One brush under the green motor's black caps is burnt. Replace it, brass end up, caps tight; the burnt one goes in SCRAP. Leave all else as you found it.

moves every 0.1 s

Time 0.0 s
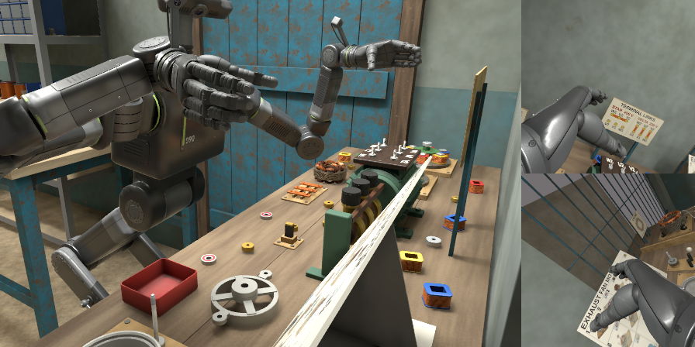C519 R499515378595516474473501404096t515488623i521606624m504606625r487607622l472604602e399538379 L583512513510526404406535500096t515512623i521394624m504394625r487393622l472396602e539583581

R499499501 L499499501
B500500499
B500500496
B499499492
B498499489
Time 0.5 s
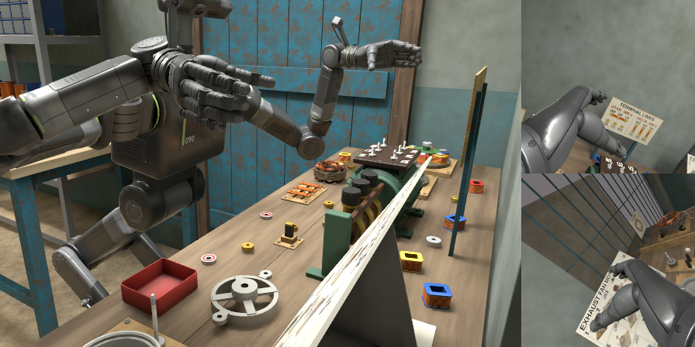C519 R497515377595517473472501404096t515488623i521606624m504606625r487607622l472604602e397538379 L583512511509526404406534501096t515512623i521394624m504394625r487393622l472396602e540583580

R499499500 L499499500 B498499487
B498499485
B498499484
B498499484
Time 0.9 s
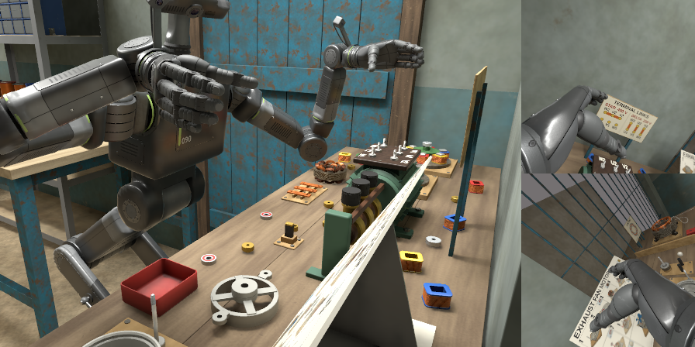C519 R490515375594516469468501405096t515488623i521606624m504606625r487607622l472604602e391538381 L582512505505526404406535505096t515512623i521394624m504394625r487393622l472396602e541583575

B499499485
B499500488
B499500491
B499500494
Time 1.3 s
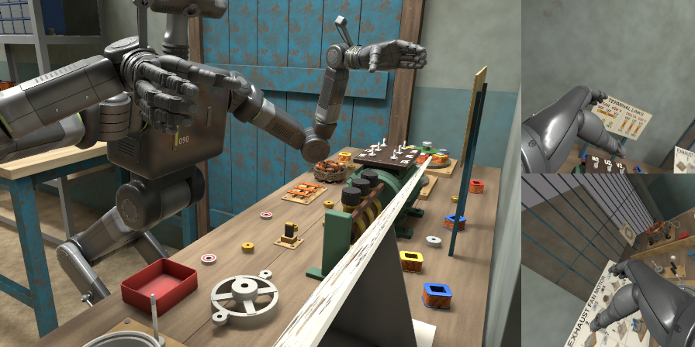C519 R485515373592517465465502406096t515488623i521606624m504606625r487607622l472604602e385538383 L581512500501526404407535509096t515512623i521394624m504394625r487393622l472396602e543583571

hold
hold
hold
B500500499
B500499498
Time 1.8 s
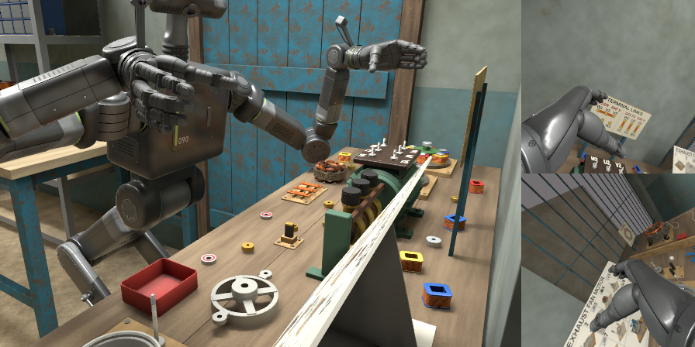C519 R484515373592517465464501407096t515488623i521606624m504606625r487607622l472604602e385538383 L581512499500526404407535509096t515512623i521394624m504394625r487393622l472396602e543583571

B500499497
B500500496
B499500495
B499500495
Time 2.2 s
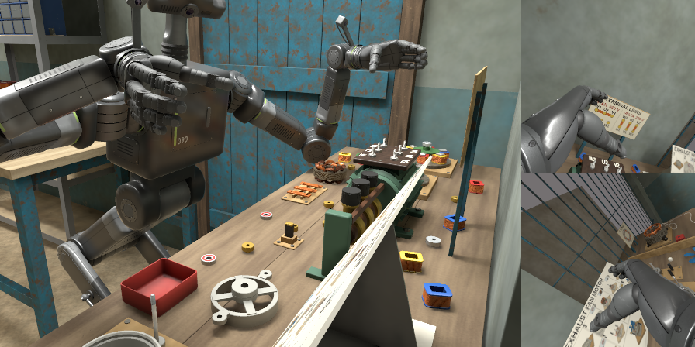C519 R482515372592517464463502407096t515488623i521606624m504606625r487607622l472604602e383538384 L580512497499526404407535510096t515512623i521394624m504394625r487393622l472396602e544583569

B499500495
B500500495
B499499494
B499499493
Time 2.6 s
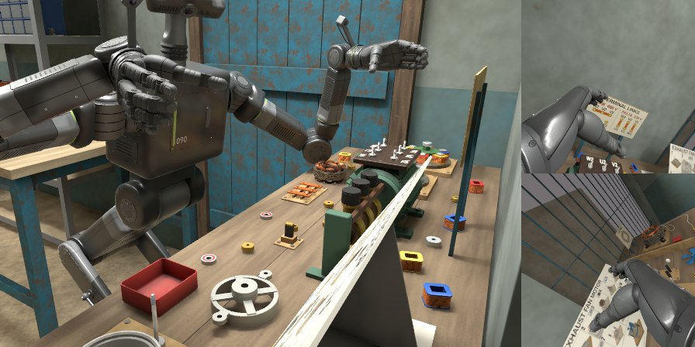C519 R480515372591516462462501408096t515488623i521606624m504606625r487607622l472604602e381538385 L580512495498526404407535511096t515512623i521394624m504394625r487393622l472396602e544583568

B499500493
B499500493
B499499492
B499499492
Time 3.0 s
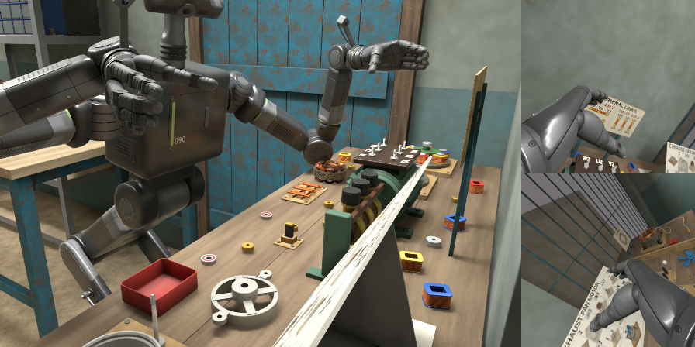C519 R476515371590516460460501408096t515488623i521606624m504606625r487607622l472604602e377538386 L579512492496526404407535514096t515512623i521394624m504394625r487393622l472396602e545583566

B499500492
B499500491
B499499491
B499499491
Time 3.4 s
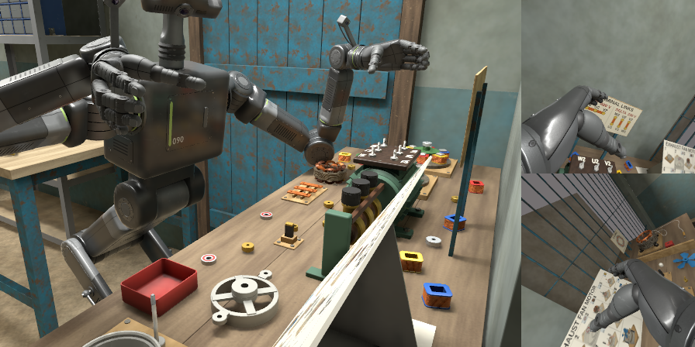C519 R472515370589516458457501410096t515488623i521606624m504606625r487607622l472604602e374538387 L578512489493526404408535516096t515512623i521394624m504394625r487393622l472396602e546583563

B499499491
B499499490
B499499490
hold
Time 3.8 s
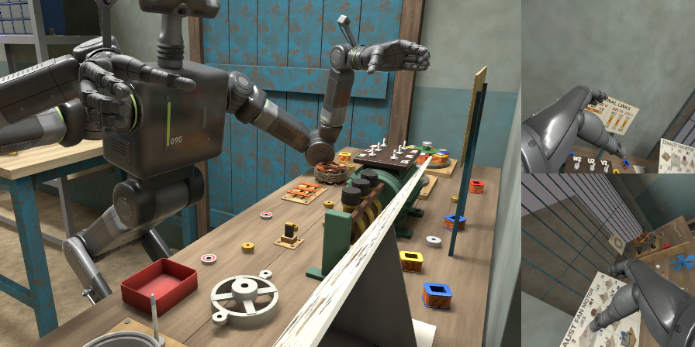C519 R469515369589516457456501410096t515488623i521606624m504606625r487607622l472604602e371538388 L577512486492526404408535517096t515512623i521394624m504394625r487393622l472396602e546583561

hold
hold
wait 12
R499498501 L499498501
R499493502e500497500 L499493502e499493505
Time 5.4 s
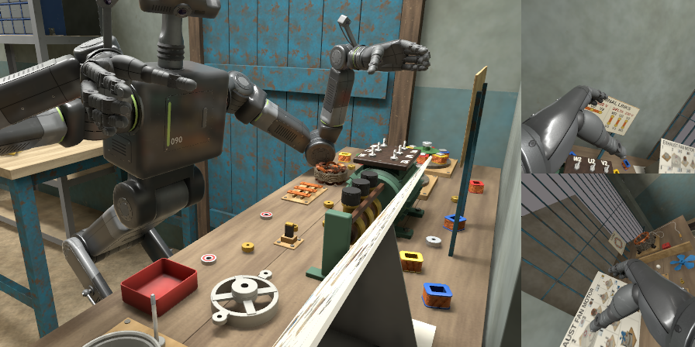C519 R469515369589517457456501410096t515488623i521606624m504606625r487607622l472604602e371538388 L577512486492526404408535517096t515512623i521394624m504394625r487393622l472396602e546583561

R498484502e501492500 L498484502e497482511
R498475502499500499500e502486500 L497475502499500499500e495473514
R498471502e505485500 L498471502e496468512
R499471501e507485499 L500471501e497468510
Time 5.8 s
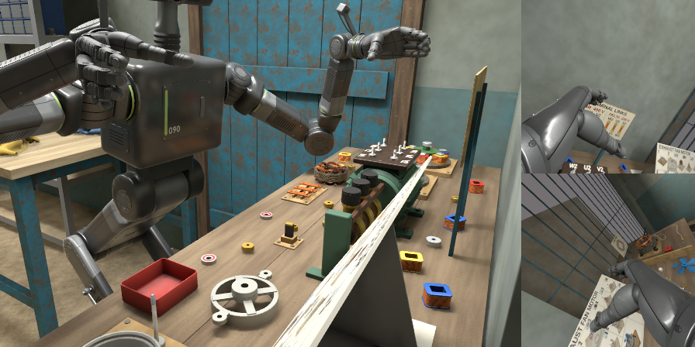C519 R468506370589515457456501410096t515488623i521606624m504606625r487607622l472604602e373534388 L576503487492525404408536517096t515512623i521394624m504394625r487393622l472396602e545573566

R501475500e505484500 L501476500e496471508
R501478500e504484501 L501479500e495474507
R501482499e503485501 L501482500e494477507
R501487499501500501500e500485502 L501487499501500501500e492480508
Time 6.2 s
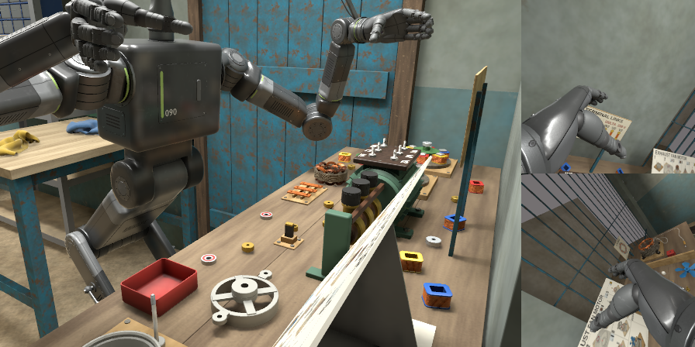C519 R469497369589515457456501410096t515488623i521606624m504606625r487607622l472604602e374527389 L576494487492526404408535517096t515512623i521394624m504394625r487393622l472396602e543562569

R501495499 L501496499e494489507
R501499500 Le497497504
hold
L501498500
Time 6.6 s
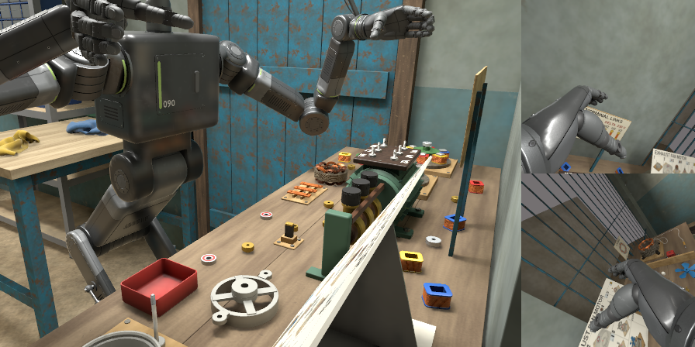C519 R469496369589517457456501410096t515488623i521606624m504606625r487607622l472604602e374525389 L577493486492526404408534518096t515512623i521394624m504394625r487393622l472396602e542559571

hold
hold
B499500494
B498499479
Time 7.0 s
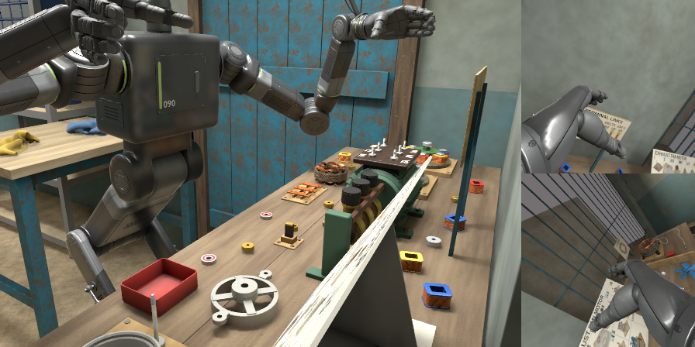C519 R469496369589517457456502410096t515488623i521606624m504606625r487607622l472604602e373525389 L577493486491526404408534518096t515512623i521394624m504394625r487393622l472396602e542559570

B496497461
B494496447
B493496442
B493497444
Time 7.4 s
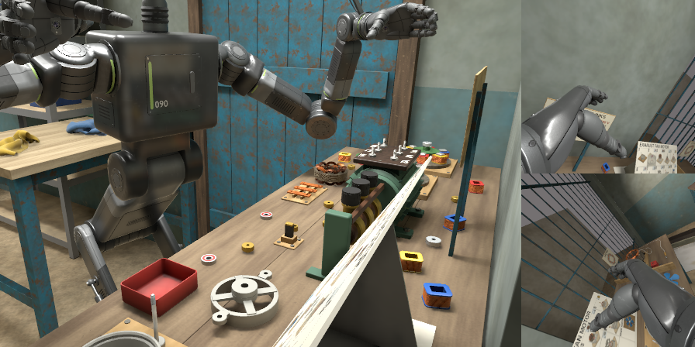C519 R446496366582517445444502417096t515488623i521606624m504606625r487607622l472604602e354525399 L569493466478527406411534531096t515512623i521394624m504394625r487393622l472396602e546559555

B495497456
B497498474
hold
hold
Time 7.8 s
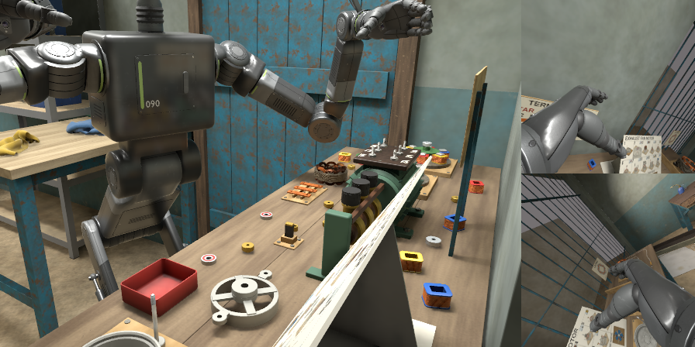C519 R431496366577516438437502423096t515488623i521606624m504606625r487607622l472604602e343525407 L562493455470526408414534538096t515512623i521394624m504394625r487393622l472396602e548559545

hold
hold
hold
hold
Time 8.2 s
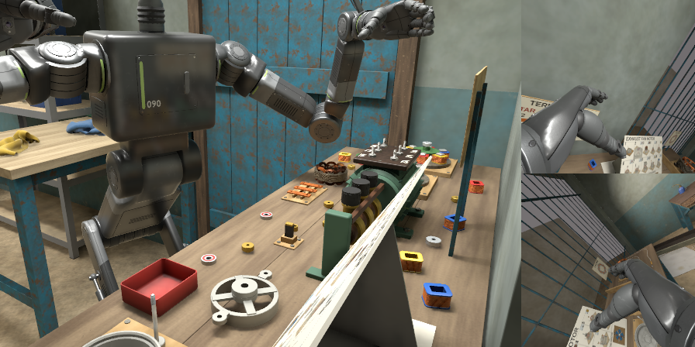C519 R432496366577517438437501422096t515488623i521606624m504606625r487607622l472604602e343525407 L563493455470526408414534538096t515512623i521394624m504394625r487393622l472396602e548559545

hold
Li501500500r500508501l500501501
Li502500500m501500500r500538496l502520507
Lm502500500r502563471l505552498
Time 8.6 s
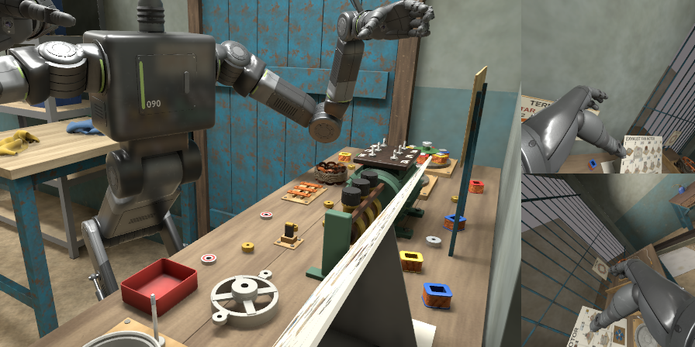C519 R432496366577517438437501422096t515488623i521606624m504606625r487607622l472604602e343525407 L563493455470526408414534538096t515512623i523395624m505394625r487420621l473409608e548559545

Li502500500r502553451l507562471
Lr502525452l505540452
Ll502513464
Lr501500491l500500483
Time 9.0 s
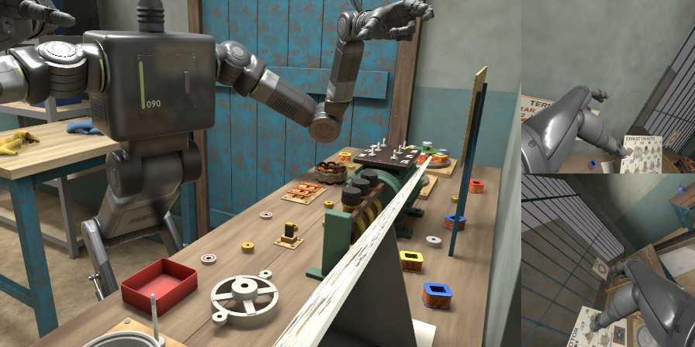C519 R431496366577517438437502422096t515488623i521606624m504606625r487607622l472604602e343525407 L563493455470526408414534538096t515512623i524395624m506394625r490460568l478462564e548559545

hold
Rm500499500 Lr500500499l500499497
Ri498500500m500485500r500492501l500499501
Ri496500500m500453485r500462496l502480507
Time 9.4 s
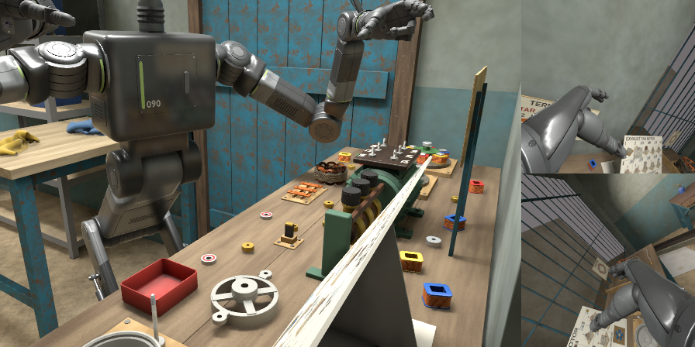C519 R431496366577517438437502422096t515488623i520606624m504596625r487601622l472603603e343525407 L563493455470526408414534538096t515512623i524395624m506394625r490460567l478461560e548559545

Ri495500500m501445465r502437471l505448498
Rm502459453r502447450l507438471
Ri498500500m502483465r502475452l505460452
Rr501496474l502487464
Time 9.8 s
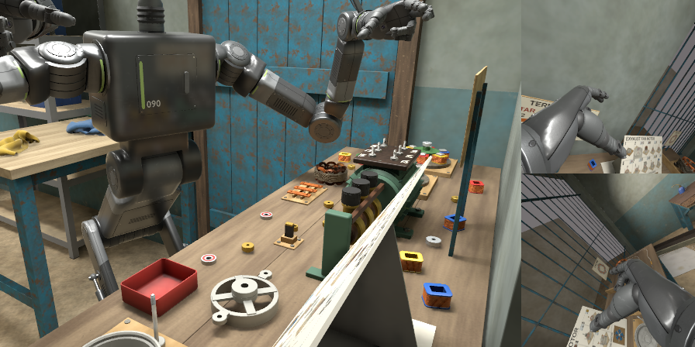C519 R431496366577517438437502422071t515488623i516605624m506544577r490540571l479538569e343525407 L563493455470526408414534538096t515512623i524395624m506394625r490460567l478461560e548559545

Rl500500483
Rr500500498
R501500501500499501500t500505501i500495501r500500498l500501497 L499501500501500499500t500495501i500509501m500506500
R503502502499497502500t500511501i500489501 L497504499503501497500t500489501i500514501m500511500
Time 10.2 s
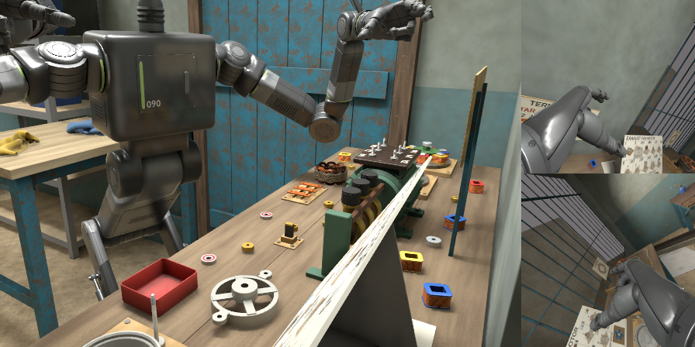C519 R432496366577517439438501422067t515491624i515602625m506543575r490540566l478539560e343525407 L563494455470528409414535538095t515509624i524401625m506397625r490460567l478461560e548559545

R506505503497495504500t500512501i500488501 L494510498506502494500t500489501i500513500m500512500
R508508504496493507500t500513500i500488500 L491515496508503491500t500487500i500511500m500512500
R512511506495490510500t500512500i500487500 L487521494512504487500t500488500i500512500m500512500
R515514507494486512500t500513500i500487500 L483527492515505484500t500488500i500513500m500512500
